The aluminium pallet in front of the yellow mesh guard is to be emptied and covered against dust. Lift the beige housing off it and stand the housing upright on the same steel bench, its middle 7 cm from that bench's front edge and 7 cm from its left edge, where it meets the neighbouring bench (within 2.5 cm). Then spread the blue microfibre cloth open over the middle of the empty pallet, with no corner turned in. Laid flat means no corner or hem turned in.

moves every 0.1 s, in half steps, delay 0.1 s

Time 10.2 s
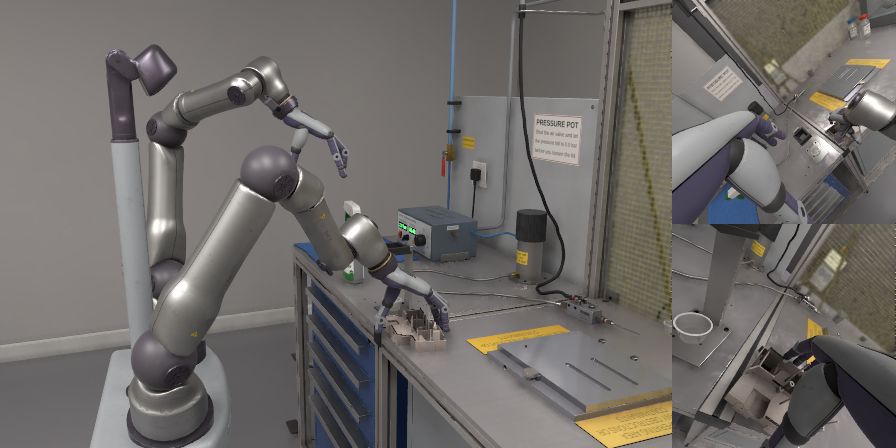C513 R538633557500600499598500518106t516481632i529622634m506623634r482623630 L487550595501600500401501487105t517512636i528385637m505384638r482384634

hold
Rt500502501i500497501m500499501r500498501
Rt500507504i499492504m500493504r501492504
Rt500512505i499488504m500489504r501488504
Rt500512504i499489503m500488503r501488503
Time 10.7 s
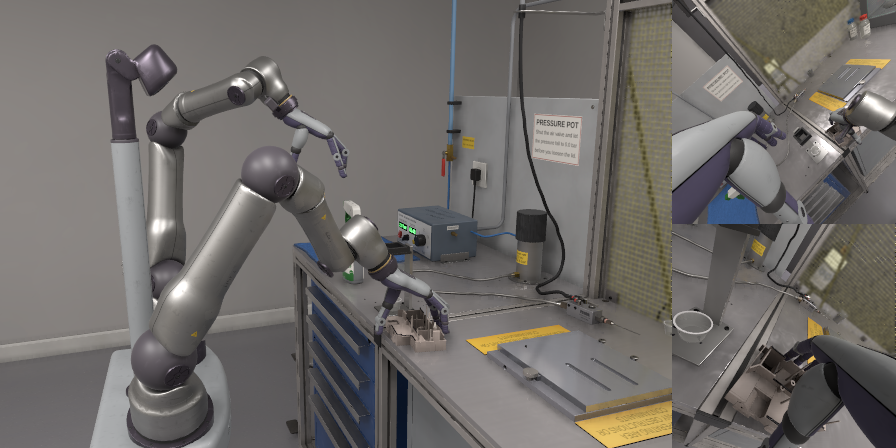C513 R538633557500600500598500518106t516484634i529617636m506619636r482618632 L487550595501600500401501487105t517512636i528385637m505384638r482384634

Rt500512502i500503499m500489501r501490501
Rm500488500r501488500
Rt500503500m500489500r501490500
Ri499492502m500501500r500501500
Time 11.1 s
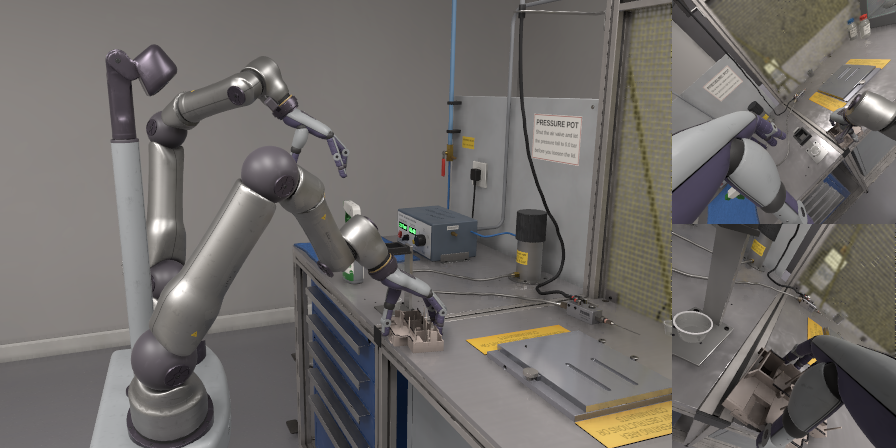C513 R538633557500600500598500518099t517495637i529617636m506606638r483605634 L487550595501600500401501487105t517512636i528385637m506384638r482384634

Rt500512502i499487503m500502500r500501500
Rt500521502i499484503m500501500r500500499
Rt500520502i499488502m500495500r500498500
R502494501m500492500r500497500
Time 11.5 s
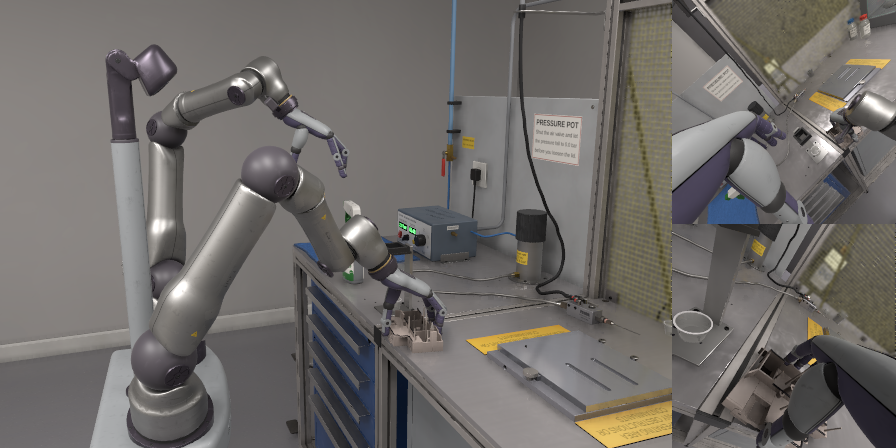C513 R538633557500600500598500518093t517498637i528608638m506607638r483606633 L487550595501600500401501487105t517512636i528385637m505384638r482384634

R502488501500498500500r500495501
R506484501501494498500r500496501
R512484503501488498500t499518501
R514490504500486500500
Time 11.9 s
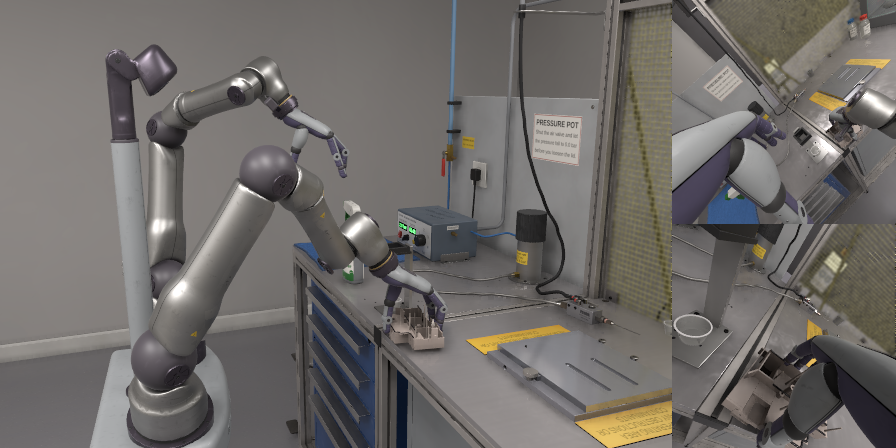C513 R539630558500600500598500521093t517498637i528607639m505606638r483605634 L487550595501600500401501487105t517512636i528385637m505384638r482384634

R516494503500486500500
R513500501500488500500
R508502501500492500500
R504502502
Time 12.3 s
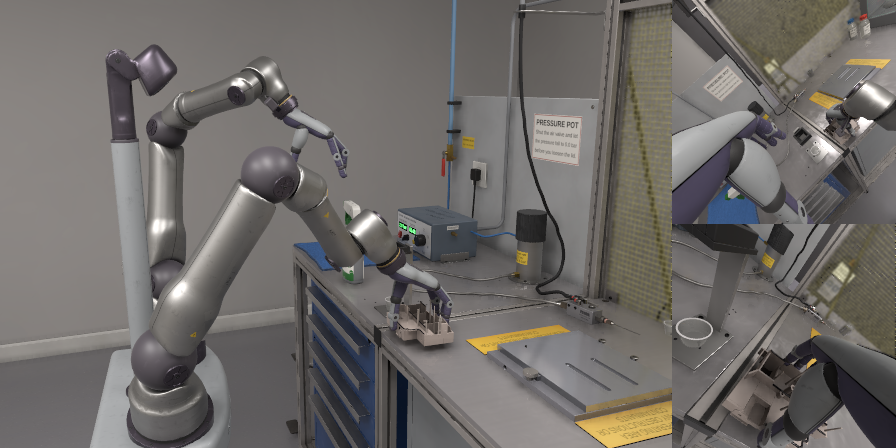C513 R541629558500600500595500530092t516498637i528607639m505606638r483606634 L487550595501600500401501487105t517512636i528385637m505384638r482384634

hold
hold
R500500500
R500504500
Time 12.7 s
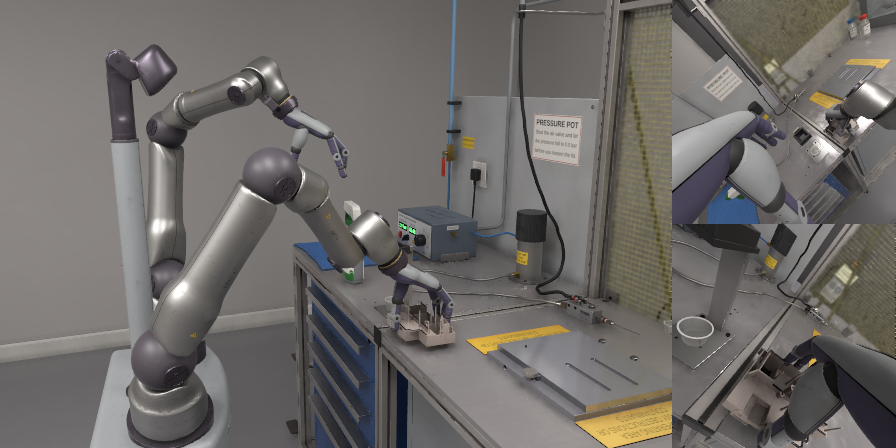C513 R542630558500600500595500532092t516498637i528607639m505606638r483606634 L487550595501600500401501487105t517512636i528385637m506384638r482384634

R500508500
R500512500
R500512500
R500512500
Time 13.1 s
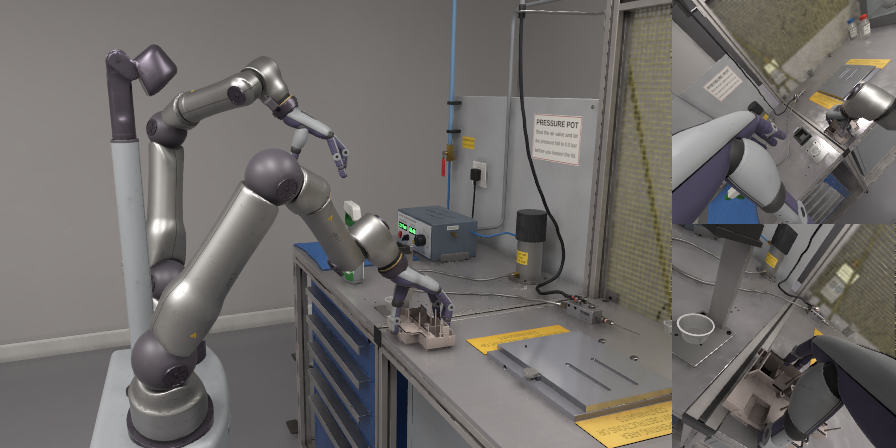C513 R542632558500600500595500532092t516498637i528607639m505606638r483606634 L487550595501600500401501487105t517512636i528385637m505384638r482384634

R500510500
R500512500
R500500500
hold
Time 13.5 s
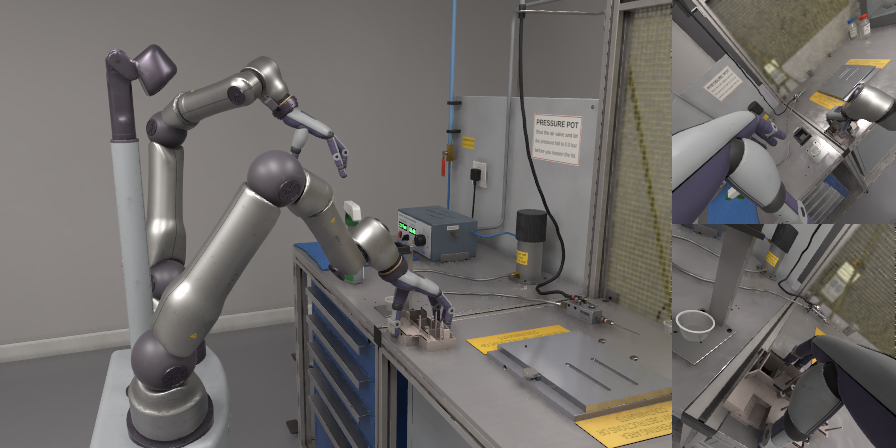C513 R542633558500600500595500531092t516498637i528607639m506606638r483606634 L487550595501600500401501487105t517512636i528385637m506384638r482384634

hold
R500500500
hold
Rt501519501i500491501m500494500r500498500
Rt501514501i500493501m500496500r500498500
Rt500505501i500498500m500498500r500499500
Rt500499500i500501500m500501500r500501500
Rt500499500i500501500m500501500
Rt500499500i500501501m500502500r500502500
Rt500498500i500498501m500503500r500503500
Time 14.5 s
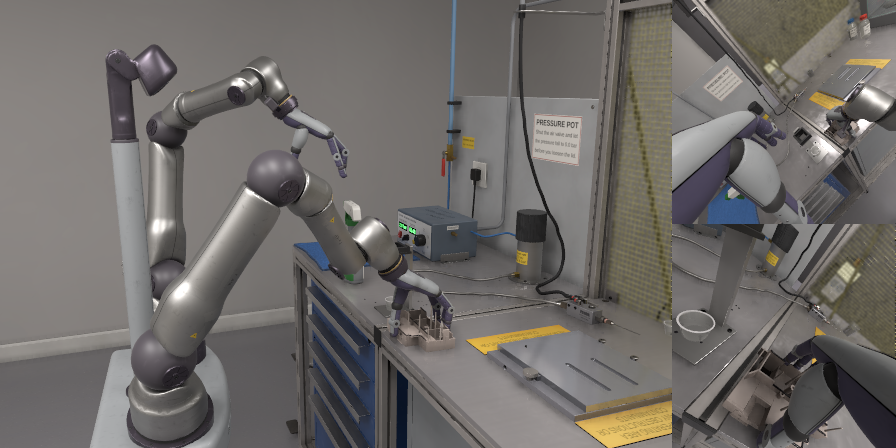C513 R542633558500600500595500532096t516496637i528609638m506607638r483607634 L487550595501600500401501487105t517512636i528385637m505384638r482384634

Rt500495500i501505499m500507500r499507500
Rt500489497i501511496m500511498r499512498
Ri501513494
Ri501506497
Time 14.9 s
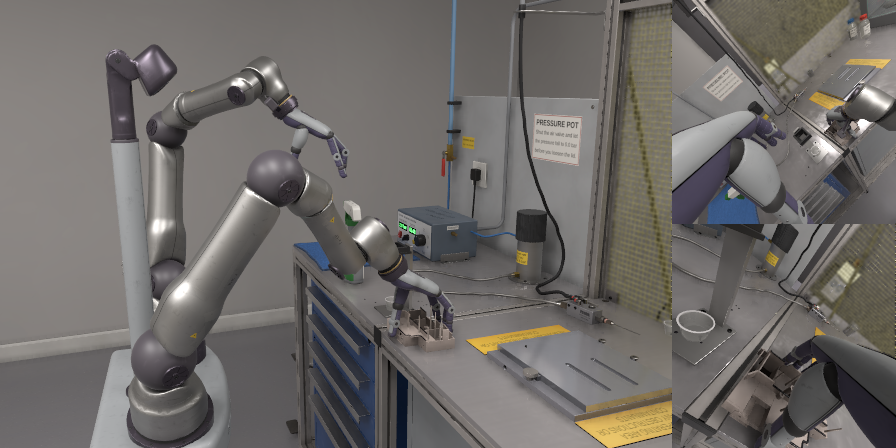C513 R542633558500600500595500532106t516487635i529616636m505616637r482616633 L487550595501600500401501487105t517512636i528385637m506384638r482384634

Ri500501500
Ri500498501
hold
Ri500499500
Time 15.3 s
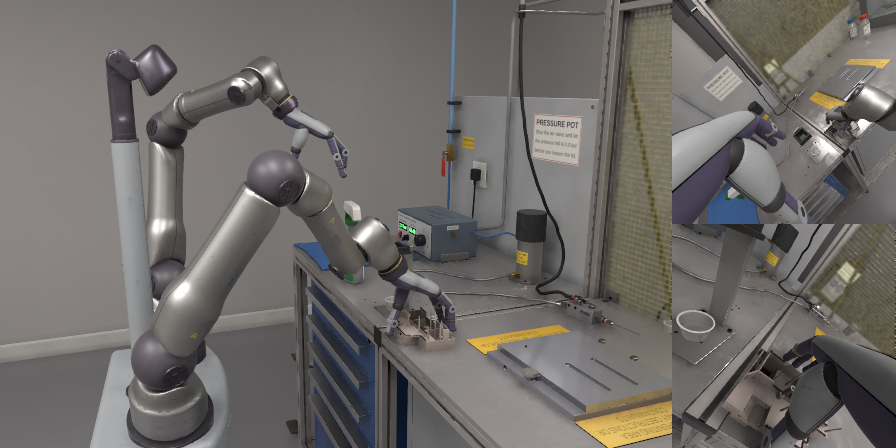C513 R542633558500600500595500532106t516484634i529619635m505619636r482620632 L487550595501600500401501487105t517512636i528385637m506384638r482384634

hold
hold
R498480499500498500500 L497502516500498500500t500498501i500501501m500501500r500502500
R496458498 L493504532500496500500t500493502i500504501m500502500r500504500
R494438498500498500500 L488506547500494500500t500499500i500503501m500501500
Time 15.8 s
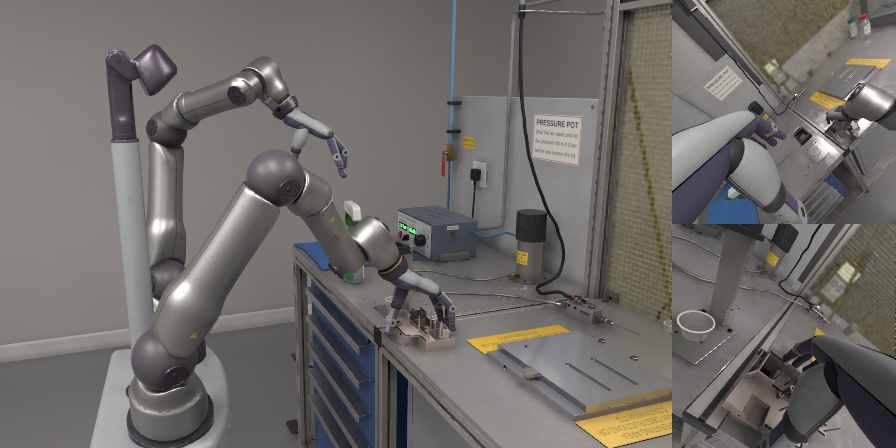C513 R542631558500600500595500532106t516484634i529619635m505619636r482620632 L487550596501600500401501486105t517512636i528385637m505385638r482384634

R493426497500496500500t500501500i500499500 L488510558500494500500t500491502i500506501m500505500r500505500
R482418501498494499500 L485510570500494500500t500499500i500502500m500502500r500502500
R472420505498492499500t500503501i500498501m500497501r500497501 L484510578500492500500t500495500i500503500m500505500r500505500
R456430511496490498500t500503501i500500501m500499500 L482512586500492500500i500503499m500505500r500505500
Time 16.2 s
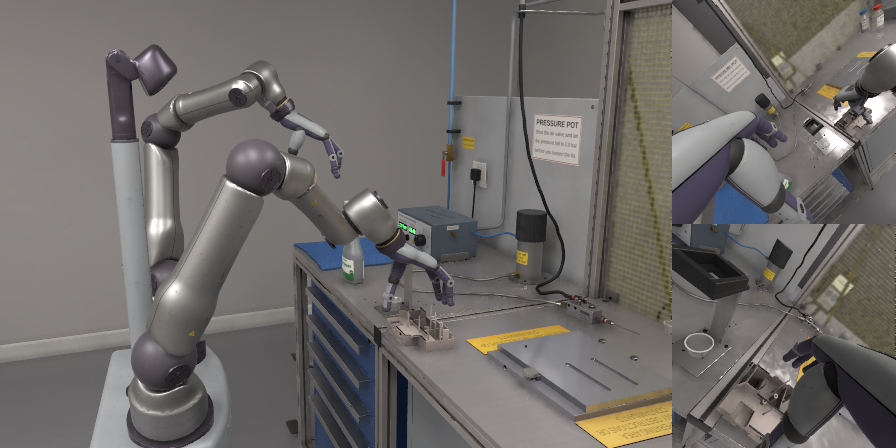C513 R539614558501600500593500536106t516485634i529618635m506619636r482620632 L483552611500600500402500481098t517505638i528391639m505388638r483390634

R441438516496488498500t500508502i500497501m500498500r500495502 L483514591502492501500i499506500m500507500
R423448521496484500500t500503502i500497502m500496502 L480514596502492501500t500497500i500504500r500505500
R415458524494482499500i499495502m500497502r500496501 L479514598500492500500t500494500i499506500m500507500r500505500
R410464531493480497500i500497501m500497501r500495500 L479514600501490498500t500496500i500504500r500505500
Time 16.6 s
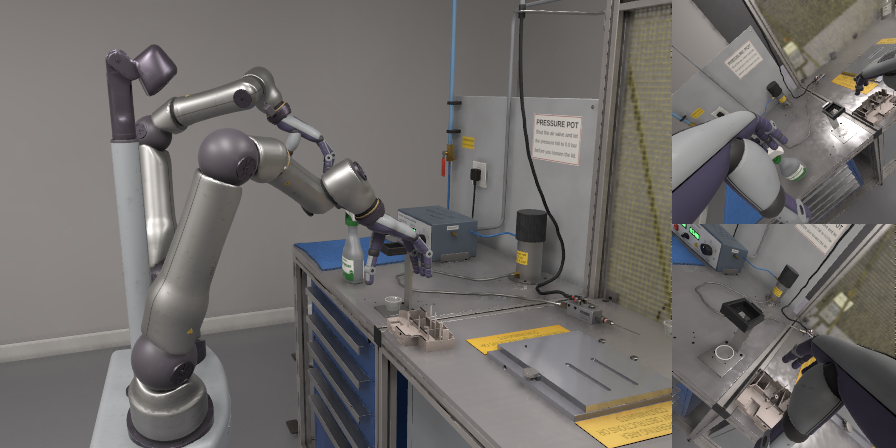C513 R525601562502600497589499545106t516490636i528615637m506616637r482615634 L479555631500600499403500476089t517501637i527396638m506395638r483396634

R411468535493478497500t500504501i500497501m500495500 L481516601503490499500t500495500i499506500m500507500r500505500
R412472543491476496500t500502501i500495500r500496500 L481518601502490501500t500497500m500505500r500505500
R418476548492474494500t500504501i500495500m500495500r500495500 L481522599502490501500t500494500i499506500m500505500r500505500
R424482559490474493500t500506500m500495500r500495500 L482528597502492501500t500492500i500504500m500505500r500505500
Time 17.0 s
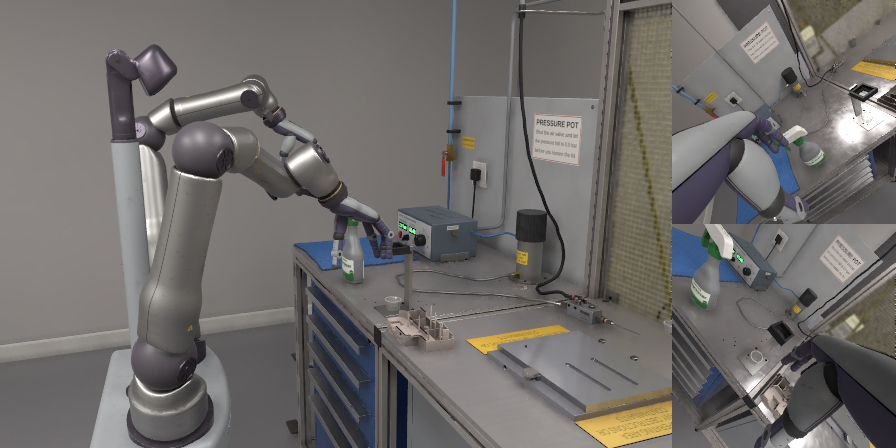C513 R506594570507599492580499560102t516492637i528609638m505611638r483609634 L474559653500600499405500469076t517496637i527403638m505403638r484402634

R431488568488474493500t500505500i500496500m500495500r500495500 L482532597502492501500t500495500i500504500m500505500r500505500
R439496576487472490500t500504500i500495500m500495500r500496500 L484536593501490498500t500497500i500504500m500505500r500505500
R449502578488472488500t500504500m500495500r500495500 L484536587501490498500t500497500i500504500m500505500r500505500
R458508582488474486500t500504500i500496500m500495500 L487538581502492501500i500504500
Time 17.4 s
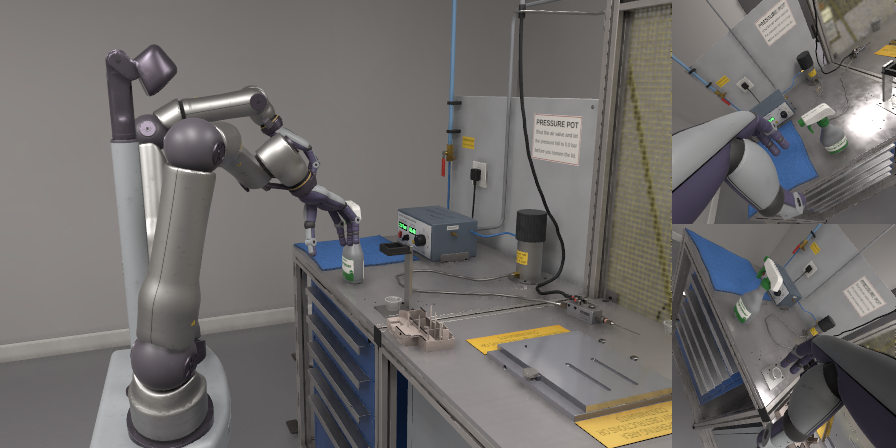C513 R491591584517597485566500575090t517497637i527604638m506605638r483603634 L470566673501600499407500462064t517489637i526408638m505409638r485408634

R463510586487472484500t500504500i500496500m500495500r500496500 L486540577502494501500t500497500i500504500
R465512587488472482500t500504500i500496500 L485540574502492501500t500497500i500502500m500502500r500501500
R467514586490474483500t500504500i500496500m500496500r500497500 L486540572502492501500t500491499i500505499m500504499r500501500
R468514584493472482500t500504500 L487540571502494501500t500500499i500501500m500501500
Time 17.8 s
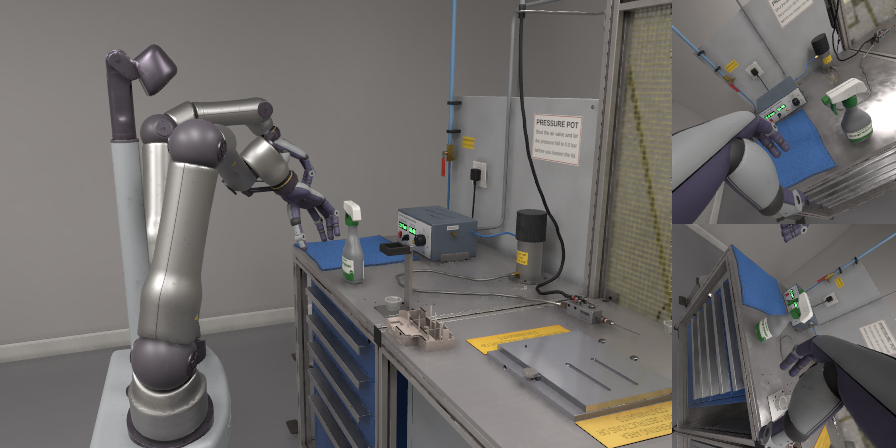C513 R485593600531593481551500586081t517502637i527600638m506600638r484599634 L467574688500600499409500458058t517486637i526412638m506412638r485411634

R468514584493472480500i500498500r500497500 L489540571500494500500t500496500i500504500m500502500r500501500
R469514582493472480500t500501500m500498500 L489540571501492498500t500502500i500499500m500499500r500501500
R468514584493472480500t500501500m500499500r500497500 L486540572503492499500r500501500
R469514582495472481500t500507500i500496500m500497500 L486540572502494501500i500499500r500501500
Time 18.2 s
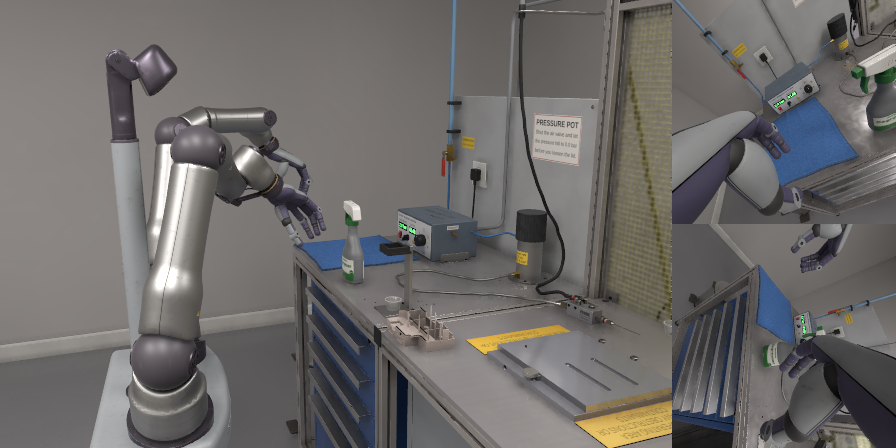C513 R477596621550585485529500596075t517506637i527597638m505596638r484596634 L464584706501600500412500453052t517483637i526414638m505414638r485412634

R468516584498470484500t500504500i500495500m500496500r500497500 L488542573500494500500m500501500r500501500
R472516584500470485500t500503500 L490542570501494498500m500501500r500501500
R473516587502470486500t500503500r500497500 L490542570502494496500m500499500r500501500
R480520587505470489500t500501500i500498500m500498500 L496544566503494497500t500499500i500501500m500500501
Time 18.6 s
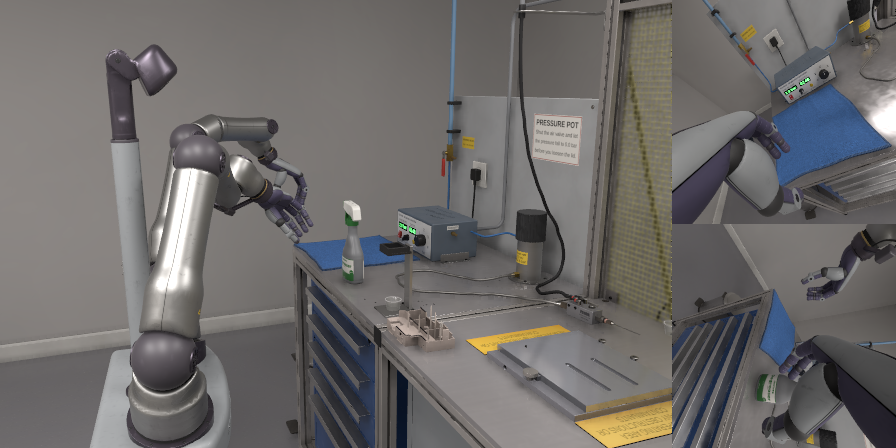C513 R471600640563578496508499600066t517510637i526592638m505593638r484593634 L461593722501600500414501449053t517484637i526414638m505414637r485413634

R489524587507470490500t500502500i500498500m500499500 L499544563503496497500
R499526582506472492500t500507500i500495500m500497500 L506542553503496497500m500501500
R504528580508474492500t500501500i500499500m500499500 L511542546503496497500
R512532577510478491500i500501500 L516542538503496497500
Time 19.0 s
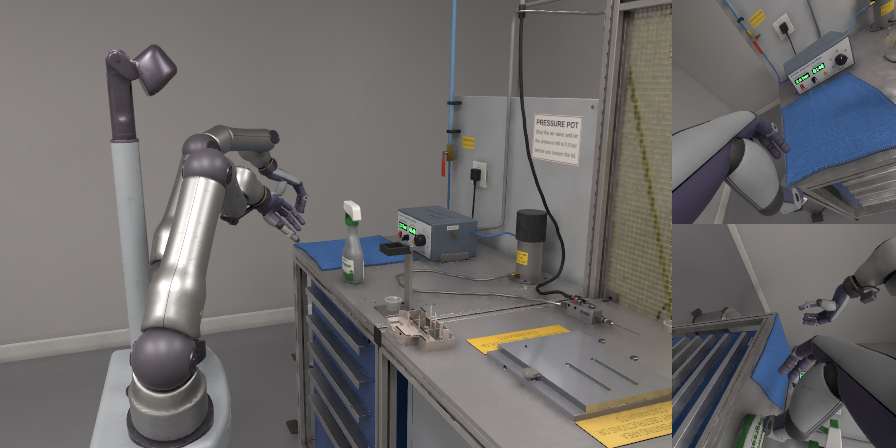C513 R469605660568573513486496599059t517515637i526589638m505591638r485592634 L461602735504600502416504446052t517483637i526414638m505414638r485413634

R518536575508484491500i500502500 L519542532503498497500
R521536572509488489500 L522540529
R521534572512490488500 L523538527503498499500
R523532569512494488500 L522536525
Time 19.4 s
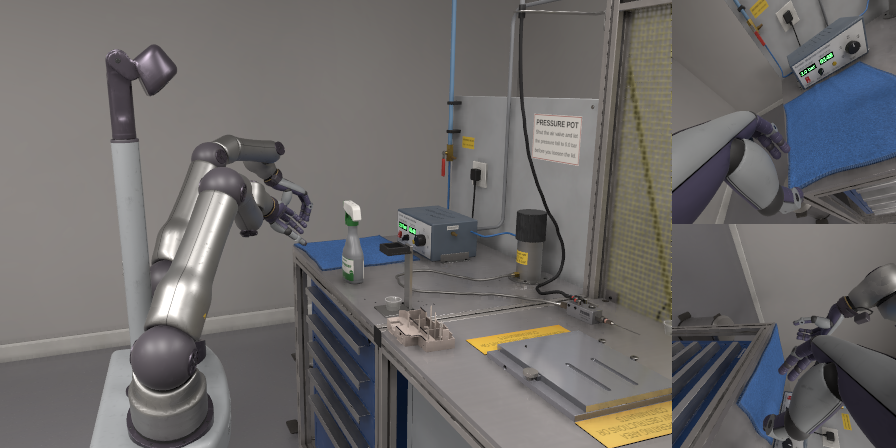C513 R472612677571566525474491596061t517513637i526590638m506591638r485592634 L466611742505600504417506445052t517483637i526415638m506414638r485413634

R518530564512496488500 L518532523502498501500
R515524550512498488500 L515526520
R512516533509498489500 L512518512
R505506518 L506510507
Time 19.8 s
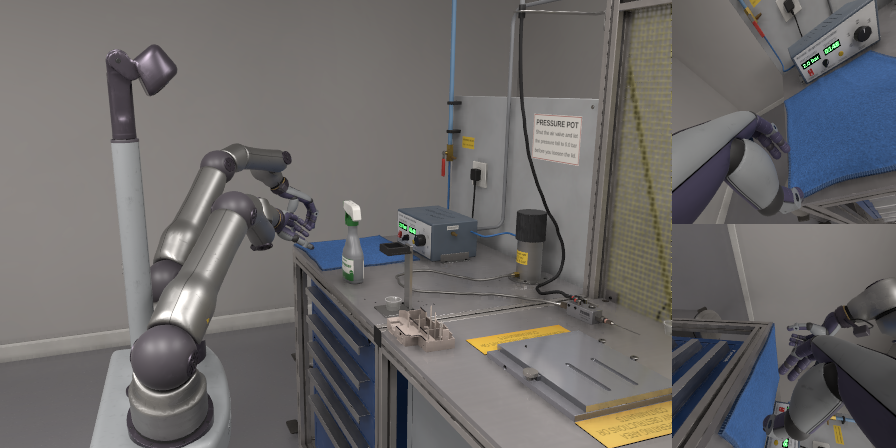C513 R475618689576557532470487595061t517513637i526590638m506591638r485592634 L470618747505600505417506444052t517483637i526415638m505414638r485413634

hold
hold
hold
R510510502500502500500 L504508502499500502500
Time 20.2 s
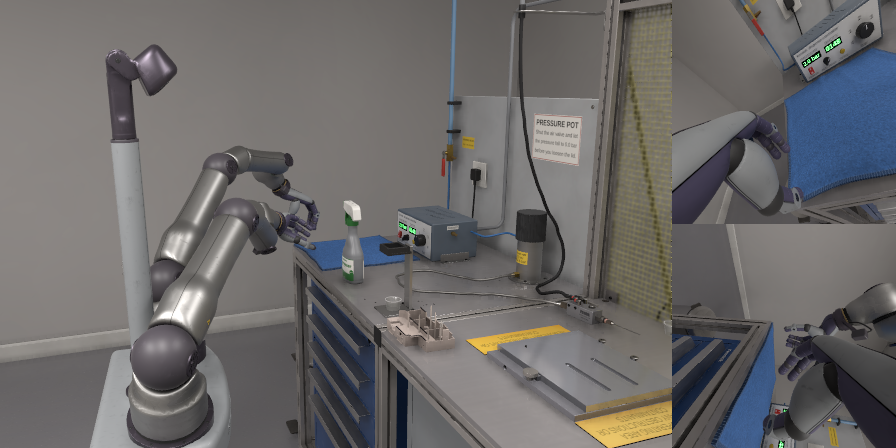C513 R475618691576555533470486594061t517513637i526590638m505591638r485592634 L470618747505600505417507444052t517483637i526415638m505414638r485413634

R524530506 L508526506498502504500
R535548511498504499500 L515544511497502503500
R543556512496506498500 L518552514497502503500
R541556511496506498500 L517552512497502503500
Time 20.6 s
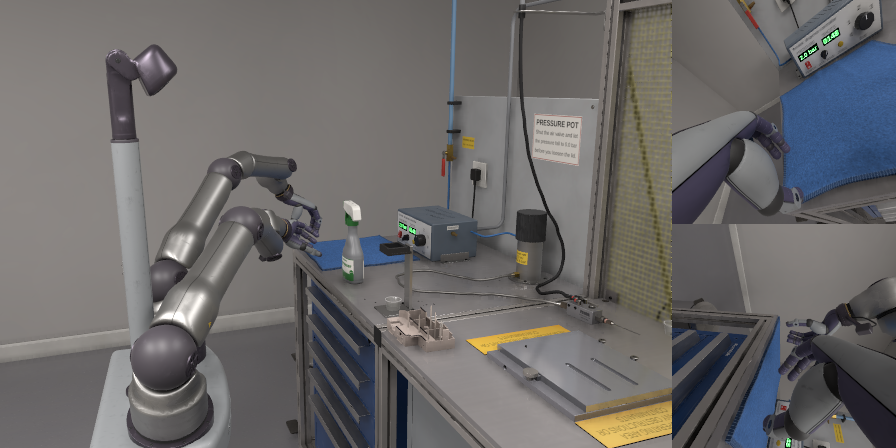C513 R481626692577556530472487595061t517513637i526590638m505591638r485592634 L472625749503600503417504445052t517483637i526415638m505414638r485413634

R537546510498504499500 L514542508497502503500
R523530508498502499500 L508528506
R514516504 L504518502
R507508503 L502516501
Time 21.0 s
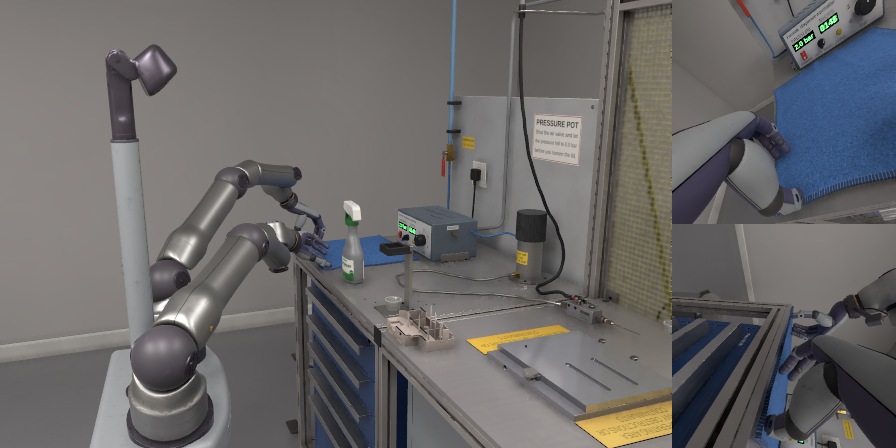C513 R488634694579555527474489596061t515513637i526590638m506591638r485592634 L475632751501600502416502446052t517484636i526415638m505415637r485413634

R507508503t502499500 L502514501i500499500
R506508502 L500512500
R504508502t502498500 Lt499498501m500498501
R504510502t503498500 L500510500
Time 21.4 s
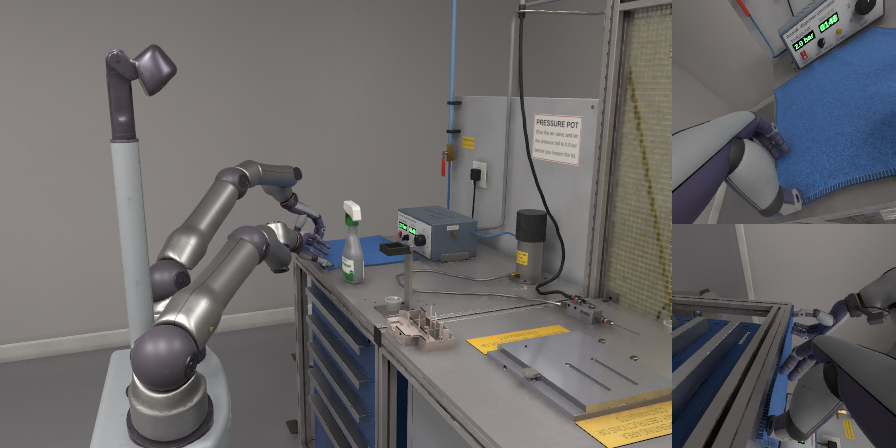C513 R489634694579555527474489596061t515513637i526590638m506591638r485592634 L475632751501600501416502446052t517484637i526415638m505415637r485413634

Lt499498501
R504510500 Lt499498500i500499500
R504512500t504498500
L502510501i500499500
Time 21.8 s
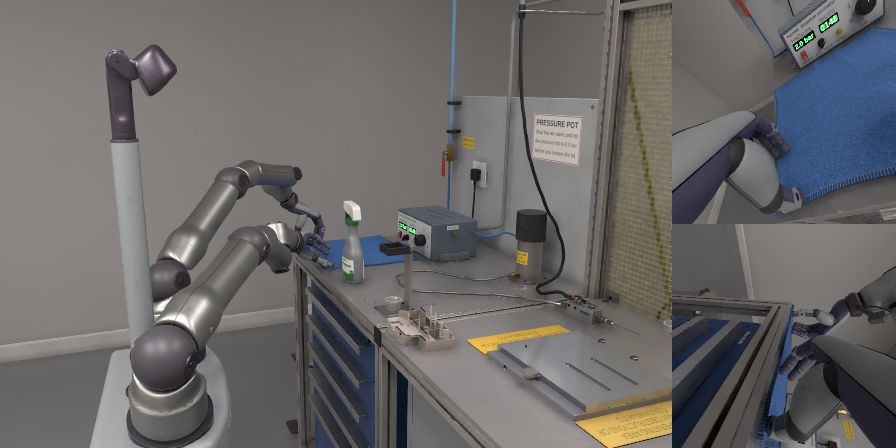C513 R489634694579555527474489596061t515513637i526590638m505591638r485592634 L475631751501600501416501446052t517483637i526415638m506414638r485413634

Lt498498500
Rt505498500
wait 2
R502512501t502501501i500499500r500495500 L501510498t500498499m500500501r500505500
R504512502t502507500i500496500m500498500r501494500 L502508496t500493499i500503500m500502500r501506500
R503512503t502512500i500494500m500497500 L502508496t501488498i500506499m500503499
Rt503514499i499492500m500495500r500497500 L502506494t501486498i499508499m500504499r500503500
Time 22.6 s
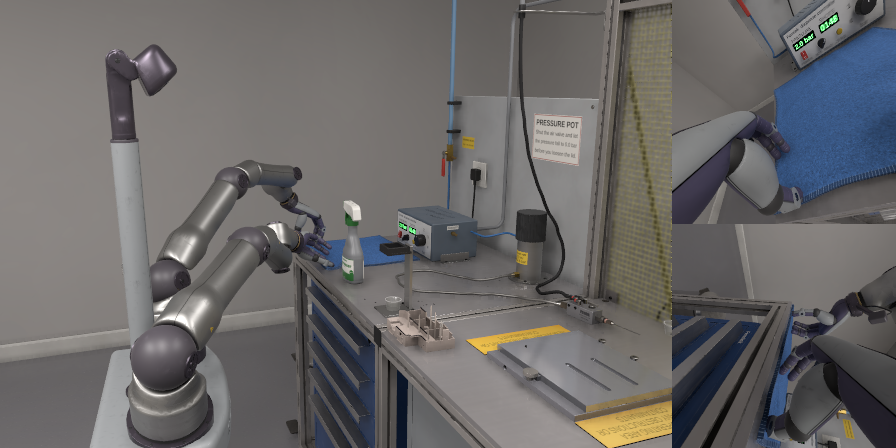C513 R489634695579555528474489596060t515514637i526590638m505590638r485588634 L475631751501600502416502446050t516481637i526414638m506414638r485417634

Rt502512499i499491499m500495499r500497500 Lt501489498i499507499m500505499r500503500
R502512501t502509499i499490499m500494499r500495500 L502506496t500493499i500506500m500504500r500503500
Rt501507499i499491499m500494499r501494500 L500506496t500495500i500505500m500505500r500504500
R500512500t501506499i499492499m500495500r501494500 L501506494t500496500i500504500r500504500
